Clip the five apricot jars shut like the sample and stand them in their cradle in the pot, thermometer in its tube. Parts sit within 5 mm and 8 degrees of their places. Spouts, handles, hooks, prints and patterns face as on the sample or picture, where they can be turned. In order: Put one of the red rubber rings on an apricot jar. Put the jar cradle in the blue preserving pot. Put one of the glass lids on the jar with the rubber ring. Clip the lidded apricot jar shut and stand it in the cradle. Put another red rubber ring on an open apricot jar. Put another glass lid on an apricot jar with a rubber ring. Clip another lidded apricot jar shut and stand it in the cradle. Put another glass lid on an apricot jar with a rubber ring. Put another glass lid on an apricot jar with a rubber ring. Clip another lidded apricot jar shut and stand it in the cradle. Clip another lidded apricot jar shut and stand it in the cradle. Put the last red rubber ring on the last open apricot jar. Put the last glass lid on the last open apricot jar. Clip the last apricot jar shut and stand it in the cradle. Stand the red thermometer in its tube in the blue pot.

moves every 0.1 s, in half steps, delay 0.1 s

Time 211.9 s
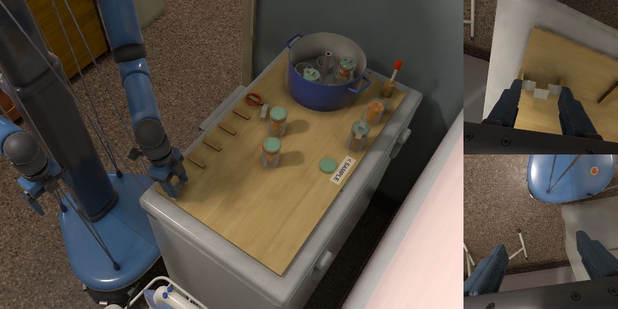C555 R378763399500600500559500580094e313703446 L459777414522597490543500590044e424722497

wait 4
L500500500500500500464
hold
hold
hold
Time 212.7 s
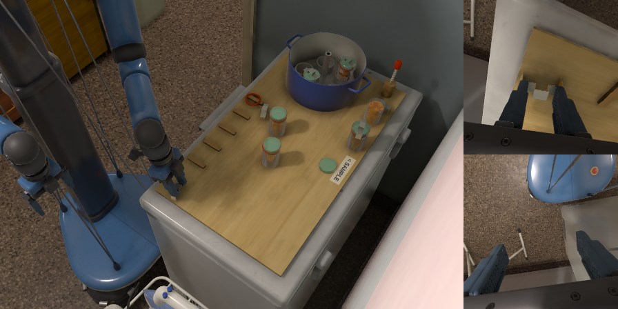C555 R378763399500600500559500580094e313703446 L459777414522597490543500590034e423722497

hold
hold
L502490500
L506474502
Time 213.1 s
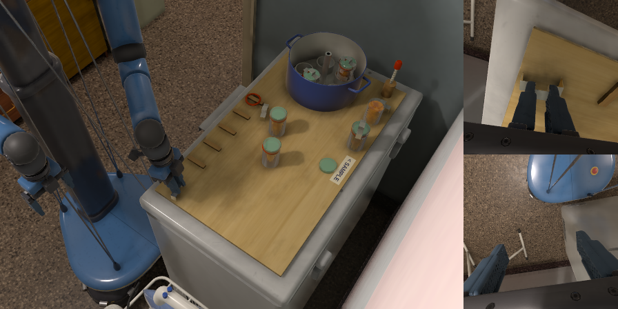C555 R378763399500600500559500580094e313703446 L459777414522597490543500590017e423722497

L522460507
L543452517
L565452524
L579458531
